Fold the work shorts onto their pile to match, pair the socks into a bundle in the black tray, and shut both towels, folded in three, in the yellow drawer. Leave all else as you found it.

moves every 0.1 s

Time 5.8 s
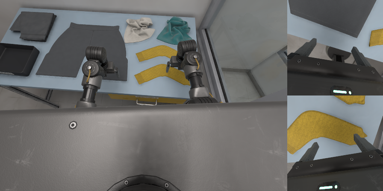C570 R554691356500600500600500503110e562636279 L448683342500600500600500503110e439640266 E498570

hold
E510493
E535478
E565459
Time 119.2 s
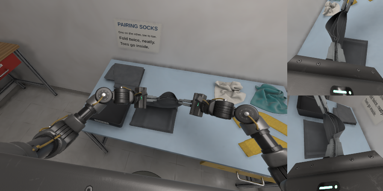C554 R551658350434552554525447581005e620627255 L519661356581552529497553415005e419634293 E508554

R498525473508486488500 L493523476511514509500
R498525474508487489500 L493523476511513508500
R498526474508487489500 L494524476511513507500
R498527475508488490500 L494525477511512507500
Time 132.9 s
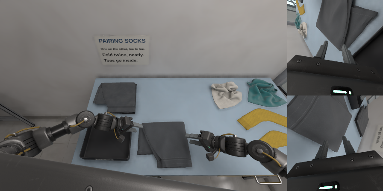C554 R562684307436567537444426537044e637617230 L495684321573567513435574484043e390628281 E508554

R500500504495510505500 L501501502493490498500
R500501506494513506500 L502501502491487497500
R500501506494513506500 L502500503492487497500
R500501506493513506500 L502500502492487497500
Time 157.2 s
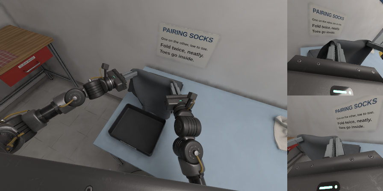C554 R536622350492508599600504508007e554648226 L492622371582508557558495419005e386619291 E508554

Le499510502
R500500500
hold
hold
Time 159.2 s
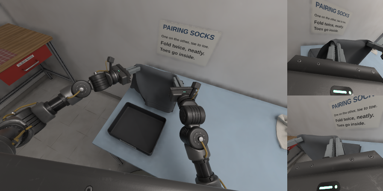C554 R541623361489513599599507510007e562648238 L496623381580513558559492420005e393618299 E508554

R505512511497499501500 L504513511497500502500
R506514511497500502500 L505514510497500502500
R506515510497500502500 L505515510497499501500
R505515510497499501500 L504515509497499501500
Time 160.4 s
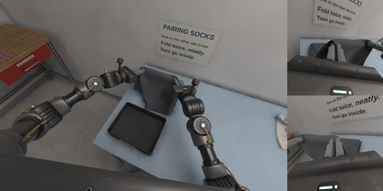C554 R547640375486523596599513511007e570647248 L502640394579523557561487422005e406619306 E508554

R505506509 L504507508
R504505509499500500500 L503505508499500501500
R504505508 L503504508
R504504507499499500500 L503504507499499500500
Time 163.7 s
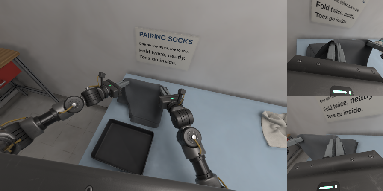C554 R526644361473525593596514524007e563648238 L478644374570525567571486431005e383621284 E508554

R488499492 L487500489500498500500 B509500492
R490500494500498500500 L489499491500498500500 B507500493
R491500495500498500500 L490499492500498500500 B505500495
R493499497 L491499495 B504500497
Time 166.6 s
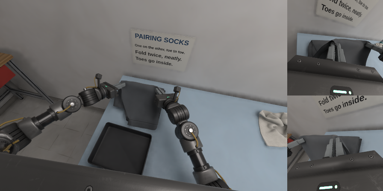C554 R521651366467532589594524526007e562647244 L473651377568532566574476437005e383621285 E508554

R504511512495500504500 L503511511494499499500
R504512512494501504500 L503512512493499499500
R504513513494501504500 L504512513492499498500
R503513513494501505500 L503513513492499499500
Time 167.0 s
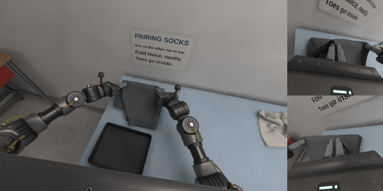C554 R523656371466537586592532523006e562646249 L474656382567537564574468441005e387621289 E508554

R504514514493501505500 L504514514492499498500
R504514514493501505500 L503514515492499498500
R504515515493501505500 L504515515491499498500
R504515515493501506500 L504515515491498499500
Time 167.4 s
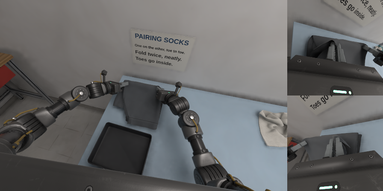C554 R524662377464543583590540518006e562644256 L476662388568543560574459446005e393621295 E508554

R504514514493502506500 L504515514491498498500
R504514514493502506500 L504514514491498498500
R504514514493502505500 L504514513491498498500
R505514514493502506500 L503514514491498498500
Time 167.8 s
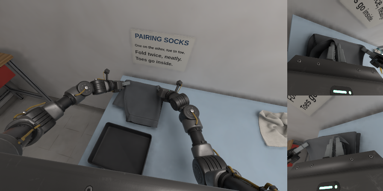C554 R526668383463548580587549511006e562642263 L478668394567548556574451453005e400620301 E508554

R504513513493502506500 L503514513491497498500
R504513512493503506500 L503513512491497498500
R503512511493503505500 L504511511492497498500
R503510510494502504500 L503511510493498498500
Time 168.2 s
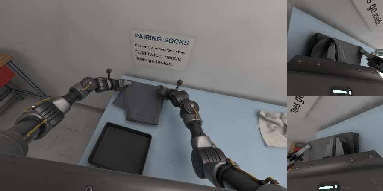C554 R527673388462552576582557503006e561638270 L479673399567552553574444462005e407619307 E508554

R503509510495502504500 L503510511493498498500
R503509510495502504500 L503509510494498498500
R503508509495502504500 L502508509494498499500
R502507507496501504500 L502507507495498499500
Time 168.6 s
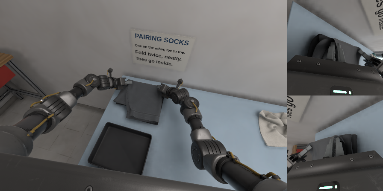C554 R528677392460555573579561497006e561635276 L480677403567555549573439469005e414616312 E508554

R502506506496501503500 L502506507495498499500
R501506506497501503500 L502506507496499499500
R501505507497502503500 L501506506496499499500
R501506506497501502500 L501506506496499499500
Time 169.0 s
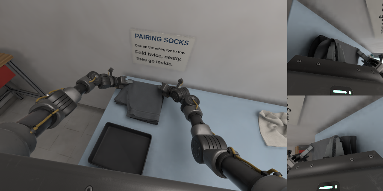C554 R529678394459556572576564493006e561632280 L480678405568556547572436474005e419613316 E508554

R501505505497501502500 L502506505496499499500
R502505505498501502500 L502505505497499500500
R501505504498501501500
hold
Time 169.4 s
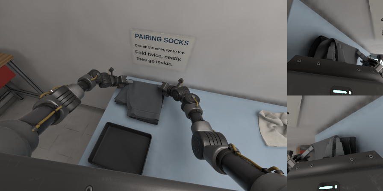C554 R529679396458557571575566491007e561630284 L481679407568558546572434477005e423611320 E508554

hold
hold
hold
R501501501500500500506 L501502502500500500510
R500500502500500500514 L500500502500500500515
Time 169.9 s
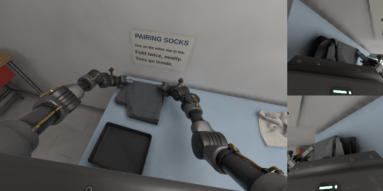C554 R529679396458557570575566491006e561630284 L481679407568557546572434477005e423611320 E508554

R500499502 L500499502
R500498502500500500509 L500498501500500500504
R501500500
R502500499 L499499500
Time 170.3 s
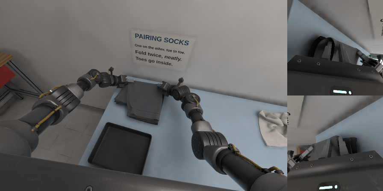C554 R529678396458557570574566491022e561630283 L481678406568557546571434477022e423611319 E508554

R503500498 L498499500
R504500498 L495499500
R506499496 L492499499
R508499494 L490499499
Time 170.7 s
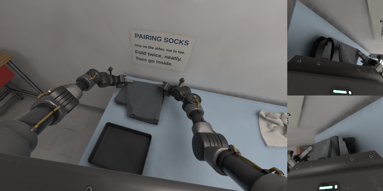C554 R531678394458557570575566491022e562631282 L479678406568557546572434477022e421611319 E508554

R510499493 L488498499
R511498492 L487497499
R513496492 L486496499
R513495491 L485495499
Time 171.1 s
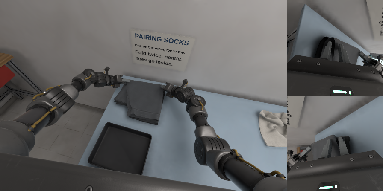C554 R535677391458557570575566491022e564634278 L474677406568557546572434477022e417611318 E508554

R512492492 L485492498
R512489491500500500506 L484489498500500500506
R512485492 L485485498
R511482493500500500512 L486482499500500500512
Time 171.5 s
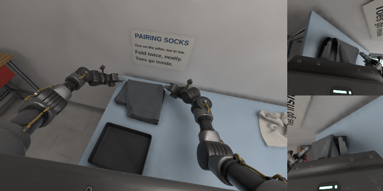C554 R539674388458557570575566491022e567636274 L468674405568557546572434477024e410610316 E508554

R510478493 L488477499
R509475493500500500506 L490474499500500500506
R508473495 L491472499e479491497
R506472496500500500504 L492473499500500500504
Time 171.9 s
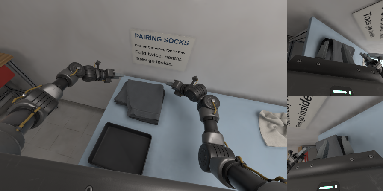C554 R544663385459557571575566490040e568637273 L463663405567558546572434477040e402608314 E508554

R504476498 L495477499
R502482499 L497482500
R502491499 L499489501
R501497499
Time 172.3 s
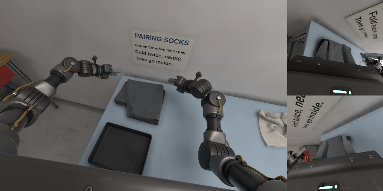C554 R545655384459557571575566490044e568636274 L461655405567558546572434477044e398605314 E508554

R500500500
hold
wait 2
E499500
E485497
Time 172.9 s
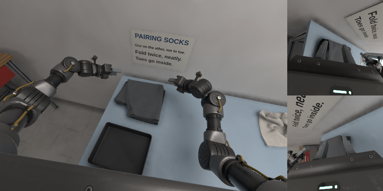C554 R545655384459557571575566490044e568636274 L461655405568558546572434477044e398605314 E508554

E459491
E424483
E391475
E364469
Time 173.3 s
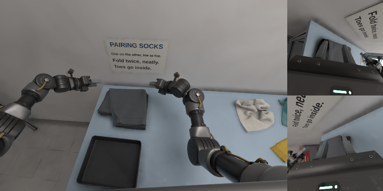C551 R506657390443557558575566509044e555637288 L420656389554558561575434495044e381606286 E494551

E349465
E345465
E353466
E373471
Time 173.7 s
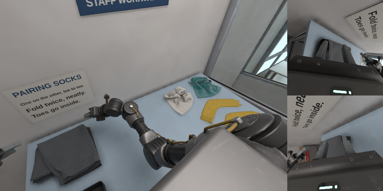C543 R411660361419557514555566551044e511640308 L342659310508558581564434540044e371609203 E458543

E402478
E439486
hold
hold
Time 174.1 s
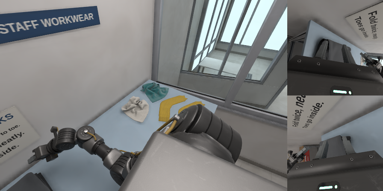C539 R373661325419557487536566566044e485642306 L324661254482558580548434558044e386611162 E439538

hold
hold
hold
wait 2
R500495500e500495501 L500496500e500496499
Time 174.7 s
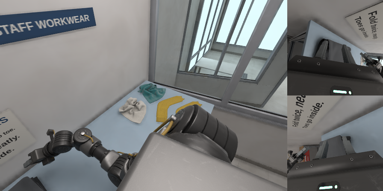C538 R371661322420557485535566567044e483642306 L323661250480558579546434560044e387611160 E438538

R500488500e500488501 L500488500e500488499
R500479500e499480501 L500479500e500481499
R501474500e499477500 L501473500e500478499
R501472500e498476500 L501472500e500477498
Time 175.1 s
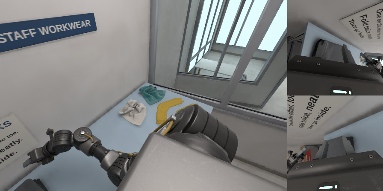C538 R371660322420557485535566567044e483642306 L323660250480557579546434559044e387611159 E438538

R501475500e499477500 L500476499e500477499
R500479500e500478500 L500479499e500478500
R500480500e500478500 L500480500e500478500
R500483500e501478500 L500483501e501479502
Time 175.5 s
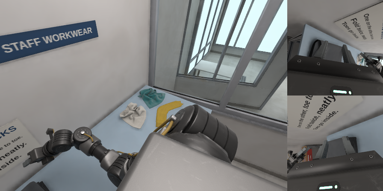C538 R371660322420557485535566567044e482643306 L323660250480558579546434559044e387612159 E438538

Re502486500 L500491500e501487502
hold
hold
hold
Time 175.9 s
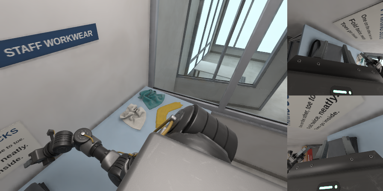C538 R371662322420558485535566567044e483642306 L323661250480558579546434560044e387611160 E438538

hold
hold
R509503506502501497500 L508504504497498500500
R518509512503502494500 L516509507494497500500
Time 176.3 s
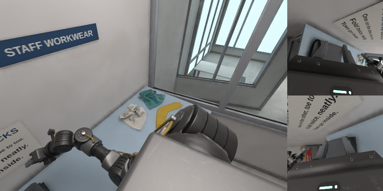C538 R373662324421560487537564568044e484642306 L325663251479560577545436562044e388612160 E438538

R523513517504503493500 L522513510492496500500
R524513518504504492500 L522513510491495501500
R525513518504504491500 L523514511490494500500
R527515519505504491503 L525515511489494500500
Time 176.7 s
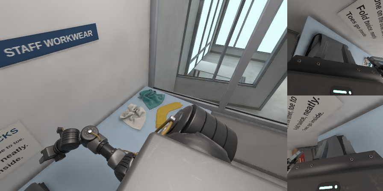C538 R383668331428569494547555569044e488644308 L334668255473569567540445573044e391617159 E438538

R529516521505505490500 L526515512489494500500
R530516522505505490500 L528516513489494500500
R532516523506505489500 L528516513488494500500
R532517523506505489500 L528516513488494500500
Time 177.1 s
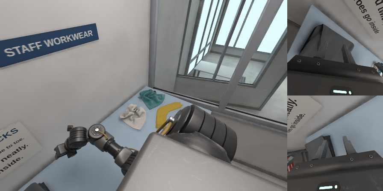C538 R394674339437577503557544569047e494646311 L344674259469578555535456583044e394621165 E438538

R532517523505505489500 L529517512488494500500
R531516522505505490500 L528517511488494500500
R530515521505504490500 L528515512489494500500
R529514520505504490503 L526514512489494500500
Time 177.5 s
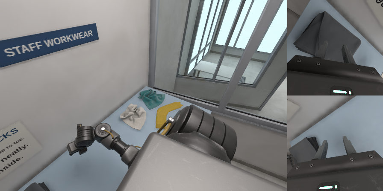C538 R408681348451586514568528568047e501647314 L357681265464586537526472592044e397625175 E438538

R527513519505504491500 L525514511490494500500e507505529
R525512518505504492500 L523513510490495500500
R524512517504504492500 L521511508491495500500
R522511515503503493500 L520510508492496500500
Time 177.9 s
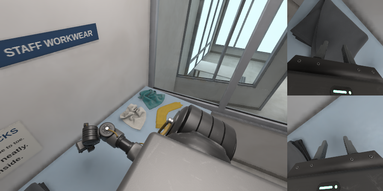C538 R418686356462590522574516565050e507648318 L366687269462590522519484597044e401627186 E438538

R514506509502502496500 L512506505
R505502503501501498500 L504502502498499500500
hold
L500500499
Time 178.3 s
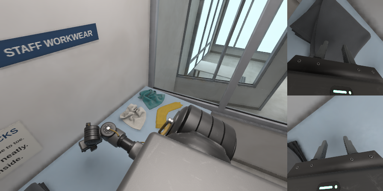C538 R421687357465591524576513564050e508648319 L368688270461590519518487598044e403628190 E438538

hold
hold
hold
L500500500 B496500506
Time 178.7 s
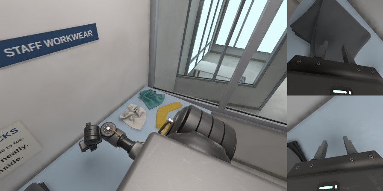C538 R421687357465591524576513564050e508648319 L368688269461590519518487598044e403629190 E438538

B489500518
B480499532
R501497497 L501498497 B472499545
R501497496 L502498496 B465498554
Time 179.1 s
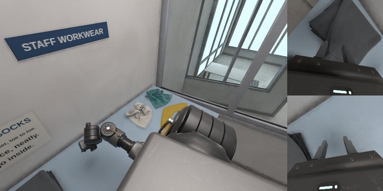C538 R421688357465591523576513564050e509648320 L368688269462590519518487598044e401628193 E438538

L502498497 B459498564
R500499499 L501499498 B454497572
B451496578
R500499499 B449496581
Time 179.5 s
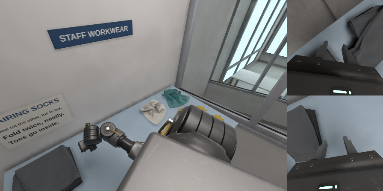C538 R420687357465591524576513564050e509648320 L368688269462590519518487598044e400629194 E438538

B449496579
B449496578
B451496576
B455497568
